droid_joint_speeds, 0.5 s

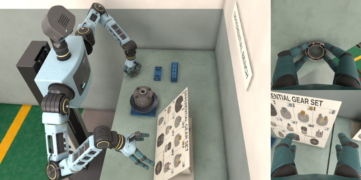R joints 1 44 25 133 -121 90 -86, 469 -339 260, 69 19 -70, 27 -96 0, 112, tips 18 -66 131, 19 65 131, -19 65 132, -19 -66 131. L joints 89 97 -124 131 -115 65 -91, 284 358 16, 0 0 -100, -65 -76 0, 41, tips 20 29 130, 19 -29 131, -19 -29 130, -19 29 131. Torso joints 726. Base. Camera 576 -836 1223, -16 64 -75, 99 14 -8

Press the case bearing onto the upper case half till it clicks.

[0.00, 0.00, 0.00, 0.00, 0.00, 0.00, 0.00, 0.00, 0.000, 0.000, 0.000, 0.000, 0.000, 0.000, 0.000, 0.000, 0.000, 0.000, 0.000, 0.000, 0.22, -0.05, 0.41, 0.09, 0.43, 0.48, -0.02, 0.76, 0.000, 0.000, 0.000, 0.000, 0.000, 0.000, 0.000, 0.000, 0.000, 0.000, 0.000, 0.000, 0.000, 0.000, 0.000, 0.000]
